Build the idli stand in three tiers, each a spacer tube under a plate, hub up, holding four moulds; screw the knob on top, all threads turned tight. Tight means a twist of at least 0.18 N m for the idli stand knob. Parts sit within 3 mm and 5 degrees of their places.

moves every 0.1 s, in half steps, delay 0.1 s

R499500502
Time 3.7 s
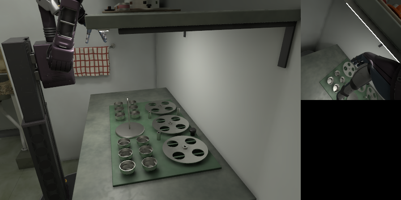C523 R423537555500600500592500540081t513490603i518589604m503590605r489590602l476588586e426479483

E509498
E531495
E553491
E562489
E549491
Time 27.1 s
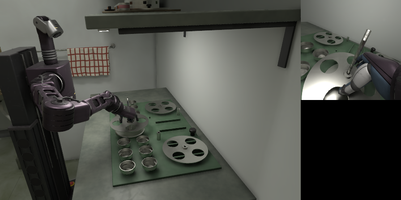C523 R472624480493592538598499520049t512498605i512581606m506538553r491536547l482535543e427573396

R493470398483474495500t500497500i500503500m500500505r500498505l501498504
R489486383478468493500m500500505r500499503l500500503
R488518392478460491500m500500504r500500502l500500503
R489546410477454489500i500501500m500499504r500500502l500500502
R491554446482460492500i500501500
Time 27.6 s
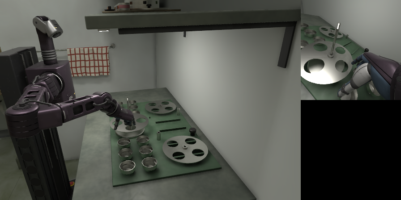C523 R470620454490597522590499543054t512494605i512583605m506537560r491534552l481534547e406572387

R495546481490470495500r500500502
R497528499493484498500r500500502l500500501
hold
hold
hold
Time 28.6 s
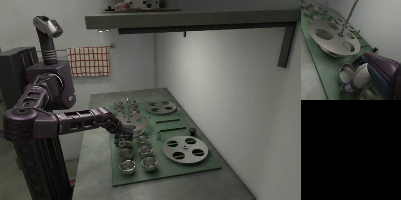C523 R469634447491599511578500563038t512505605i512573605m506536562r491533555l482533550e405575387

Rt501508500i501490500m500500498r500501498l500500498
Rt501510500i501486500m500500497r500500497
Rt501511499l501500498
Rt500513499i501488499m500500497r500500498l501501498
Rm500500497r500500498
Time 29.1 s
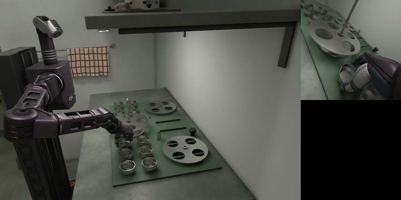C523 R469634447492599511578500563034t513507605i513570606m506536559r492534553l482533548e405575387

R501500502r500500498l500500498
Rm500500497r500500498l500500498
R501500502
Rm500500497r500500498l500500498
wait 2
R500480500m500501499r500501499l500501499
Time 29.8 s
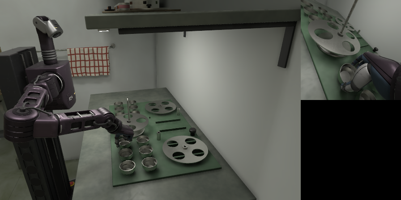C523 R469634447492599511578500563034t512507605i513570605m506536554r492534549l482533544e405575387

R500458500
R503432503
R509412512
R512414538t501512499r500501499l500501499
R515432565501500502500e549468516
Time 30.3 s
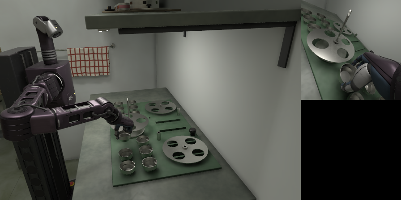C523 R470621447492599511578500563035t512507605i513570605m506537553r492534548l482534543e404573387

R517470583
R518502585
R513524565
R509530535
R501522515
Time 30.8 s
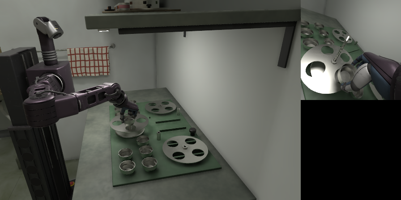C523 R474615466491599511578501563035t513507605i513570605m506537553r492535547l481535543e420567393

hold
R499500503
hold
R501502502
R501514502
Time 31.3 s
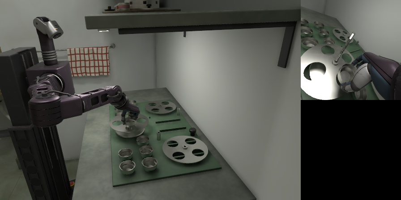C523 R475618467491599511578500563035t513507605i513570605m506537553r492535547l481535543e422567394

R501526502
R501530502
R501526502
R499514503
hold
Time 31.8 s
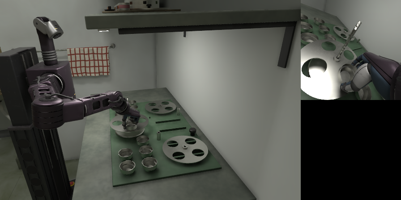C523 R475624467491599511578500563035t513507605i513570605m506537553r492535547l481535543e423569394

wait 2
Rt500506500i500494500
R501498502t501500500i500499500
R501496502t500498500i500502500
R499494503t500496500i500504500
R499482504t499490500i500511500m500499502r500500501l500500501
R503468509499500498500t500490500i500511500m500500505l501497503
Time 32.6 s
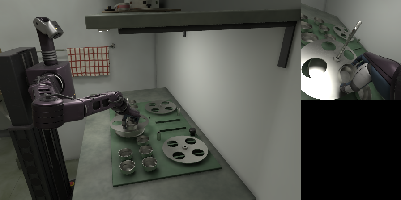C523 R475624467491599511578500563038t513505605i513573605m506537553r492535547l481535543e423569394

R516452526499498496500t500494500i500507500m500499506r500499505l500499504e521470516
R530442547496496495500m500499506r500499504l501499505e544460533
R544436567492494495500m500500505l500500504
R550436584488494491500r500500502l501499503
R542450598484496487500
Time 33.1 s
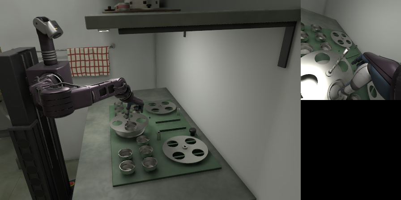C523 R481611476494600508576500565051t513496605i512583606m506536561r492534552l482533548e431561401

R527468609481498482500r500500502l500500501
R497494614477500478500l500500501e566452606
R466516612477504478500r500500502
R447542600480506480500
R446562586483506483500
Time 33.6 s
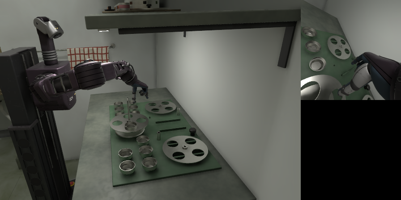C523 R485606503509599489576500566052t513496605i512583606m506537562r492534554l482533550e450549427

R457582563488504490500
R470592541494504494500e531536578
R483578519e517522551
R492556507e509520531
R496528501500500500500
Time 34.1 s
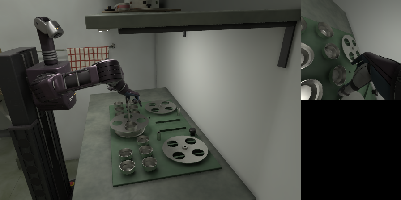C523 R476626517518596479578499562052t513496605i512583606m506537562r492534555l482533550e460555451

R498510501
hold
hold
R499516503t500505500i500495500
R499532503498500501500t500511500i500489500
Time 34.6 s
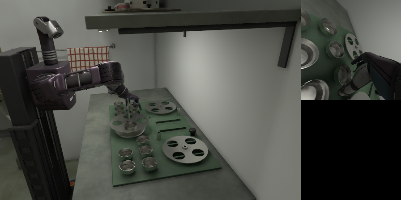C523 R476630517518596479578499562052t513496605i512583606m506537562r492534555l482533550e461557452

R501526502t500511500
Rt500504500i500498500
Rt500504500i500496500m500500499l500500499
Rt501509500i501491500m500500497r500500498l500500498
Rt501512499i501488499l501500498
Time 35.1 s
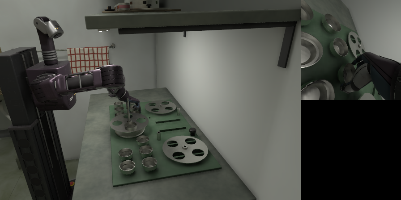C523 R476634518517596478578500563037t513506605i512574606m506537562r492534555l482533550e462560453

Rm500500497r500500498l501500498
R499496503t500512499i501488499m500500497r500500498l501500498
R499480503501498502500r500500498
R499458503501496502500m500500497r500500498l500500498
R497430497500492500500r499500498l500500498e483444476
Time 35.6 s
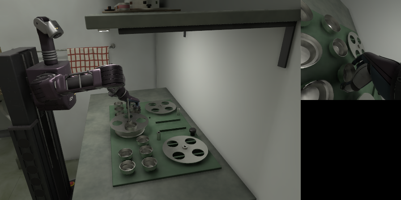C523 R476633518517596478578500563034t513508605i513571605m506537557r492534552l483533547e461559452

R492410490500486500500e472430465
R483412466m500500498r500500498l500500498e464434443
R474432439500496500500e461452427
R467472422500504500500e466480423
R469506420500512500500m500501499r500501498l500501499e475504432
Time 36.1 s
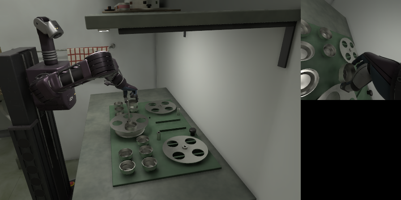C523 R473613511518596480573500568034t513508605i513571605m506537554r492534549l482533544e454544440

R476528441500512500500
R486532469498508501500
R494522489
hold
R498500501
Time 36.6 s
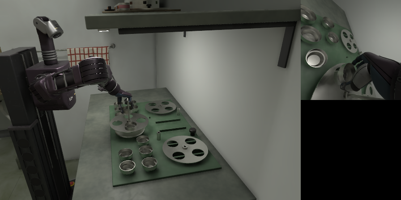C523 R468618497517596479578500563035t513508605i513571605m506538553r492535548l482534543e451548430

Rr499501499l500501500
hold
hold
R501516502
R502530499
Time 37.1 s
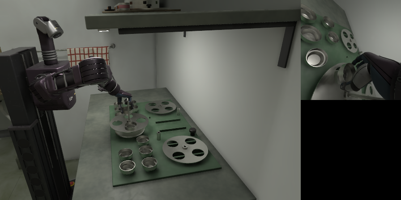C523 R468618497517596479578500563035t513508605i513571605m506538553r491536547l482535543e451548430

R502532499
R500526500502500499500
R497514503
hold
hold
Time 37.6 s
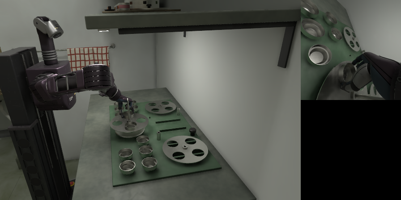C523 R468624497517596479578500563035t513508605i513571605m506538553r491536547l482535543e453553430

hold
Rt500509500i500491500
R500498500t500503500i500497500
R500496500t500499500i500501500
R499494503t500497500i500503500
R499478509t500495500i500505500
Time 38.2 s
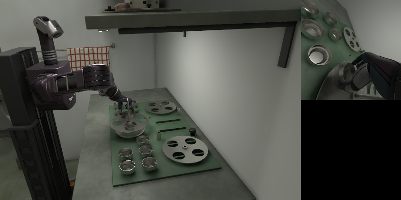C523 R468624497517596479578500563036t513507605i513572605m506538553r491536547l482535543e453553430

R501460519t500489500i500511500m500499504r500500503l500500501e493466511
R503450550503498503500t500491500i500508500m500499506r500499503l500498504e500458534
R508454586508498505500m500499506r500498506l500499504e510464562
R511480613510498509500m500500505r500500504l500499502e524486589
R511512624510500509500r500500503l501500501
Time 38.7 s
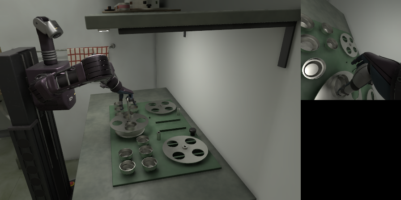C523 R470615507515597482577500563051t513496605i513582606m506537558r491534550l481533546e453546437

R509544618508502505500m500500502r500500502l501500501
R506566604508502504500r500500502
R504566575m500500501l500500501
R501554544504500501500r500500501l500500501
R498530518l500500501e504520522
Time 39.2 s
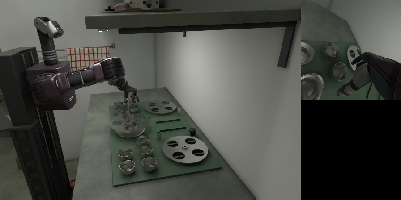C523 R472626535509599488578500563052t513496605i513583606m506537562r491534554l482533548e461556463

R498510505r500499501l500500501e500504511
hold
Rl501500501
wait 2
R497500499
hold
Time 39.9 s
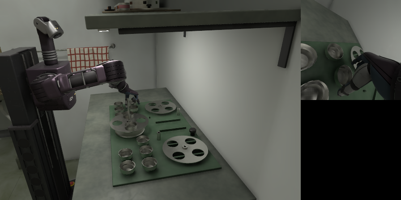C523 R472629537509599489578499563052t513496605i513583606m506537562r491533556l482533550e462558465

hold
hold
R501518502498500501500t500511500i500489500
R501534502
R499528503t500510500i500490500
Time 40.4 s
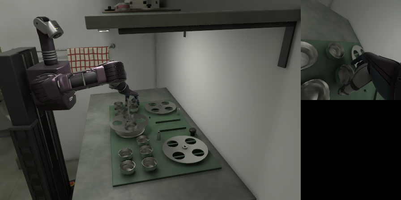C523 R472632537509599489578500563044t513501605i513577606m506537562r491533556l482533550e462559465

Rt500499500i500501500
R498500501500502500500t500504500i500496500m500500499r500500499
Rt500509500i500491500m500500497r500500497l500500498
Rt500512499i500488499
Rt500511499i501489499m500500497
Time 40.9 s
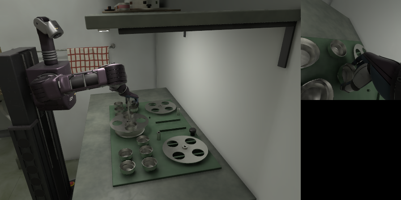C523 R472634537509599489578500562035t513506605i512571606m506537560r491533554l482533549e462562466

R498498501t500511499i501489499m500500497r500500498l501500498
R499484496500498500500t500512499i501489499r500500498
R498464488500494500500m500500497r500500498l501500498
R489446464500484500500r500500498l500500498
R478434440500474500500e483442413
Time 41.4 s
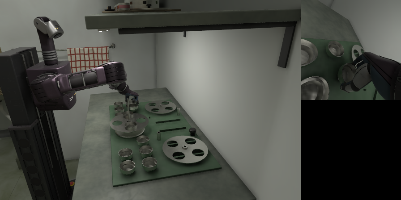C523 R472629535509599489576500565034t513507605i512571605m506537556r492533551l483533546e462560464

R471430419500466500500i501488499m500500498r500500498l500500498e469436392
R463430405500462500500e454442374
R457438399501458502500e439454362
R455450393499456503500m500501498r500501499l500501499e423466360
R457468388498456501500e411484362
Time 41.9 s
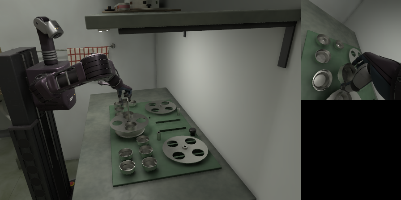C523 R463612511512599493551500586034t513507605i512570605m506537554r492533549l482533544e452546435

R461486387498456501500
R473510391500458500500
R485532399501460502500r500501499l500501500e417572394
R494542426501470502500e442572429
R501538455498482501500e470550464
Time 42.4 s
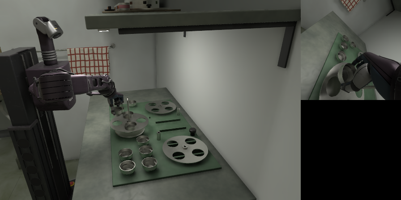C523 R456614483514599499516499599035t513507605i512570605m506538552r492534548l482535543e429552402

R502524482e488522485
R501508496e497508497
Re497500499
hold
hold
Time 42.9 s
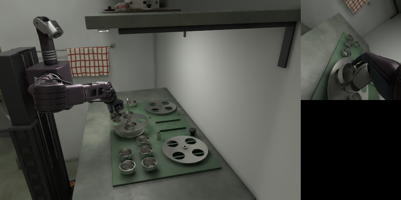C523 R456618479514599498511500599035t513507605i512570605m506538552r492535548l482535543e425558397

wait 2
R499500504
hold
R501500504
hold
R499500503
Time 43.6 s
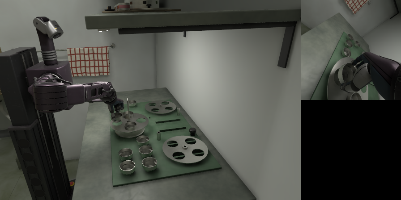C523 R457618479514599498511500599035t513507605i512570605m506538552r492535548l482535543e426558397

hold
R499508503
R499522503e502520495
R500532500e506532498
R500530500e502524495
R498520501e502512499
